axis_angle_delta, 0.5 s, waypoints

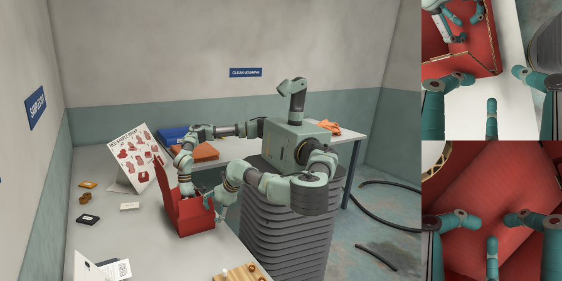R 518 -20 4, 3 32 -95, 91 38 16, 33, tips 0 -25 128, 23 13 132, -19 12 129. L 427 115 99, 23 -40 -89, -91 -41 -5, 62, tips 0 42 145, 23 -24 143, -37 -21 146. Base. Camera 719 945 701, -29 -90 -33, -95 30 2

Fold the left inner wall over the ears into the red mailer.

right position: 0.0 0.1 -1.2; rotation: 0.91 -0.42 0.05 0.6; gripper: 3.8; thumb: 0.0 -0.2 0.4; index: -0.1 0.0 0.0; middle: -0.5 0.2 0.4
left position: 1.1 -2.8 -1.7; rotation: 0.98 -0.16 0.10 7.9; gripper: 3.6; thumb: 0.0 -0.4 -0.5; index: 1.2 0.3 -0.3; middle: 0.2 0.2 -0.6
base: 0.0 0.0 0.0
